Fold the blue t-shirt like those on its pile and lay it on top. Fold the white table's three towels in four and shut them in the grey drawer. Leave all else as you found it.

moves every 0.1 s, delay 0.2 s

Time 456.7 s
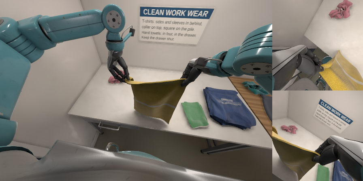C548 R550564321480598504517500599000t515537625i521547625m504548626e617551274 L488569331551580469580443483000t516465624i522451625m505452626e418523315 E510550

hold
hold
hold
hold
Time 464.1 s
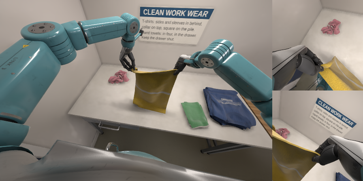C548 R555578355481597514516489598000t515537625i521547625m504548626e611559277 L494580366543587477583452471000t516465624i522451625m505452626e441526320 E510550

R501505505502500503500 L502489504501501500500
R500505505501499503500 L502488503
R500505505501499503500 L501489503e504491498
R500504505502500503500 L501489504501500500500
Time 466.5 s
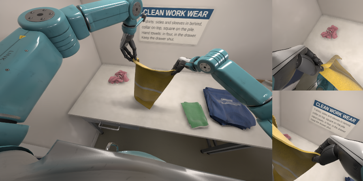C548 R556584362469593518516486598000t515537625i521547625m504548626e611564274 L496566370543588480582453468000t516465624i522451625m505452626e447519319 E510550

hold
hold
hold
hold
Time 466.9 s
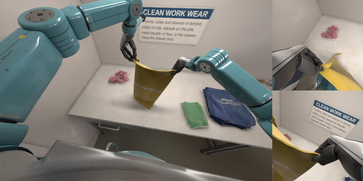C548 R556584362469593518516486598000t515537625i521547625m504548626e611564274 L496566370543588480582453468000t516465624i522451625m505452626e447519319 E510550

hold
hold
hold
hold
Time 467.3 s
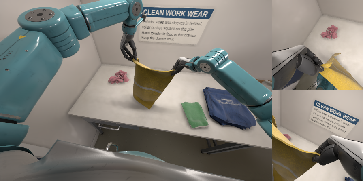C548 R556584362469593518516486598000t515537625i521547625m504548626e611564274 L496566370543588480582453468000t516465624i522451625m505452626e447519319 E510550

hold
hold
hold
hold
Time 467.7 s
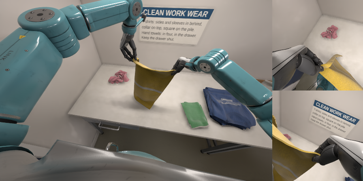C548 R556584362469593518516486598000t515537625i521547625m504548626e611564274 L496566370543588480582453468000t516465624i522451625m505452626e447519319 E510550

hold
hold
hold
hold
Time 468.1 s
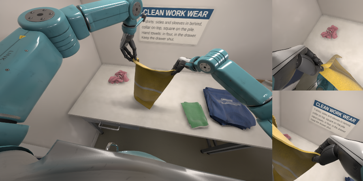C548 R556584362469593518516486598000t515537625i521547625m504548626e611564274 L496566370543588480582453468000t516465624i522451625m505452626e447519319 E510550

hold
hold
hold
hold
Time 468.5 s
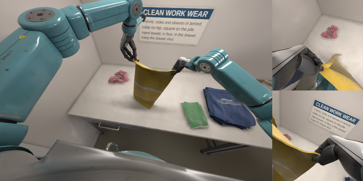C548 R556584362469593518516486598000t515537625i521547625m504548626e611564274 L496566370543588480582453468000t516465624i522451625m505452626e447519319 E510550

hold
hold
hold
hold
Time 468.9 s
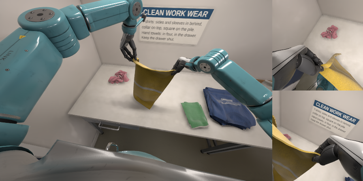C548 R556584362469593518516486598000t515537625i521547625m504548626e611564274 L496566370543588480582453468000t516465624i522451625m505452626e447519319 E510550

hold
hold
hold
hold
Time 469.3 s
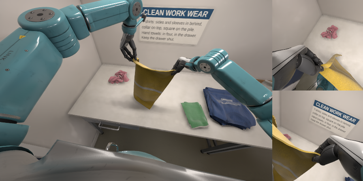C548 R556584362469593518516486598000t515537625i521547625m504548626e611564274 L496566370543588480582453468000t516465624i522451625m505452626e447519319 E510550

hold
hold
hold
R500494500500500499500 L499499500
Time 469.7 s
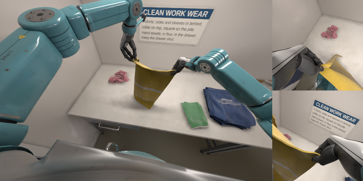C548 R556584362469593518516486598000t515537625i521547625m504548626e611564274 L496566370543588480582453468000t516465624i522451625m505452626e447519319 E510550

R500487499499500498500 L499498500
R500479498499500498500e501486507 L498496499499500500500
R500474497498500497500e501483508 L498496498
R501473495498501497500e500483508 L498496497499499499500
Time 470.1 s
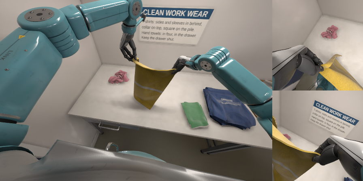C548 R556581362470594518516487598000t515537625i521547625m504548626e611562275 L496566370543588480582453468000t516465624i522451625m505452626e447519318 E510550

R500474494498501497500 L498496496499499499500
R499476493498500497500 L497497494
R498478492498500496500 L497497493499500500500
R498481491498500496500 L498497493498500500500
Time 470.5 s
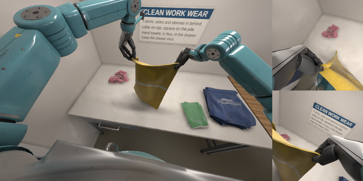C548 R556570360474595516516488598000t515537625i521547625m504548626e611555278 L495564369544587479582452469000t516465624i522451625m505452626e445518318 E510550

R498484490498501497500 L498497493498499499500
R499487490498501497500 L498498492
R498490489498500498500 L498498491498499499500
R497492486498500499500 L497499488
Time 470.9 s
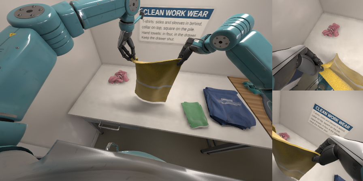C548 R556562356479597513516490598000t515537625i521547625m504548626e610550280 L494563366544587477582451471000t516465624i522451625m505452626e442517318 E510550

R497493484498500500500 L497500484497500499500
R497493481498500500500 L496499481497500499500
R496494478498500500500 L496499478497499498500e482497498
R496495476498500500500 L495499476497499498500
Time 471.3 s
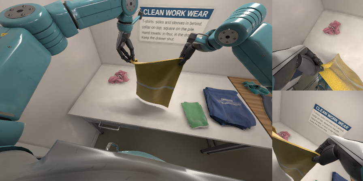C548 R555559351481597511517492598000t515537625i521547625m504548626e611548281 L493563362545586476582449472000t516465624i522451625m505452626e437517318 E510550

R496496475498500500500 L494500475496499499500
R496498476498500500500 L495500475496499499500
R496499477498500501500 L496500476497500499500
R496499477498500501500 L496500478498500499500
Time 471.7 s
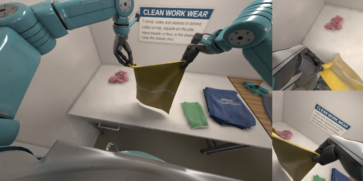C548 R553557340481598509517494598000t515537625i521547625m504548626e613547279 L491562351548583473581446476000t516465624i522451625m505452626e430517317 E510550

R496500477498500500500 L495500478498499499500e486494495
R496500478498500500500e505495497 L495500478e486489494
R496499479498500500500e507490495 L496501478499499500500e488492494
R497499478498499500500e508486493 L496501478499499500500e488497495
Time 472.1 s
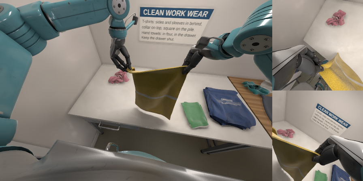C548 R551556330480598507517496599000t515537625i521547625m504548626e615548277 L490562341549582471580444478000t516465624i522451625m505452626e423516315 E510550

R496500479498499500500e508485493 L496501479498499499500e489499496
R497500483e507487494 L497500483
R498500487498500501500e504492496 L497500487
R499500493e502496498
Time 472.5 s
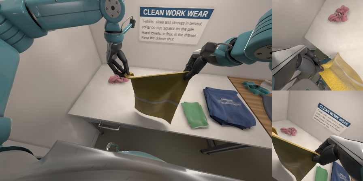C548 R550556321480598505516498599000t515537625i521547625m504548626e618543275 L488563332550581470580443480000t516465624i522451625m505452626e418514313 E510550

hold
L500500500
hold
hold
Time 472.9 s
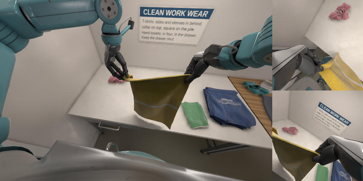C548 R549556318479598503516500599000t515537625i521547625m504548626e619540273 L487563328551581470580443481000t516465624i522451625m505452626e416514312 E510550

hold
hold
hold
hold
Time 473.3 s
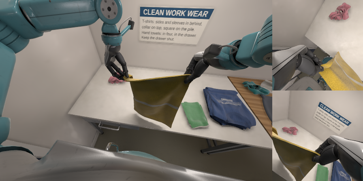C548 R549556318479598503516500599000t515537625i521547625m504548626e619540273 L487563328551581470580443481000t516465624i522451625m505452626e416514312 E510550

hold
hold
hold
hold
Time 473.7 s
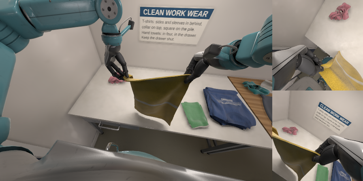C548 R549556318479598503516500599000t515537625i521547625m504548626e619540273 L487563328551581470580443481000t516465624i522451625m505452626e416514312 E510550

hold
hold
hold
hold
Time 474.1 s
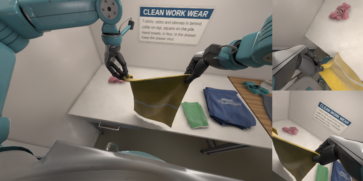C548 R549556318479598503516500599000t515537625i521547625m504548626e619540273 L487563328551581470580443481000t516465624i522451625m505452626e416514312 E510550

hold
hold
hold
hold
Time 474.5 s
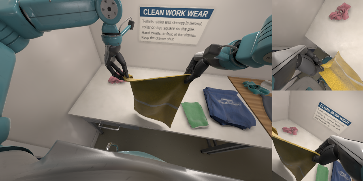C548 R549556318479598503516500599000t515537625i521547625m504548626e619540273 L487563328551581470580443481000t516465624i522451625m505452626e416514312 E510550

hold
hold
hold
hold
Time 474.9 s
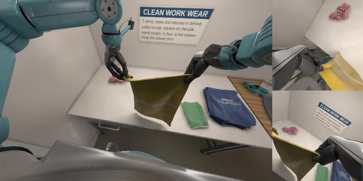C548 R549556318479598503516500599000t515537625i521547625m504548626e619540273 L487563328551581470580443481000t516465624i522451625m505452626e416514312 E510550

hold
hold
hold
hold
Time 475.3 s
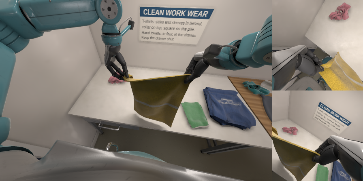C548 R549556318479598503516500599000t515537625i521547625m504548626e619540273 L487563328551581470580443481000t516465624i522451625m505452626e416514312 E510550

hold
hold
hold
hold
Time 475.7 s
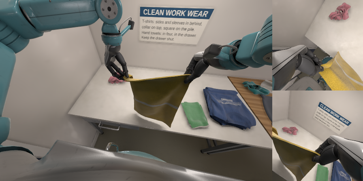C548 R549556318479598503516500599000t515537625i521547625m504548626e619540273 L487563328551581470580443481000t516465624i522451625m505452626e416514312 E510550

hold
R502503504 L501503504
R503507508501500499500 L503507508
R505511512 L505510513
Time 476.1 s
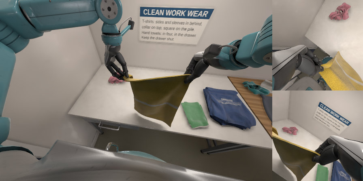C548 R549556318479598503516500599000t515537625i521547625m504548626e619540273 L487563328551581470580443481000t516465624i522451625m505452626e416514312 E510550

R507514516501500500500 L507512516
R509514518 L508512518
R509513518501500500500 L508511518
R509511519502500500500 L509509519501500500500
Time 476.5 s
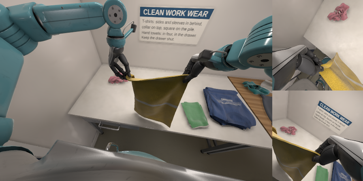C548 R552561324480598504516499599000t515537625i521547625m504548626e620543272 L490567334551581469580443481000t516465624i522451625m505452626e419516314 E510550

R510511519502500500500 L510508519
R511510519 L511508519501500501500
R512509519502500500500 L511507520
R512509520 L511507520502500500500
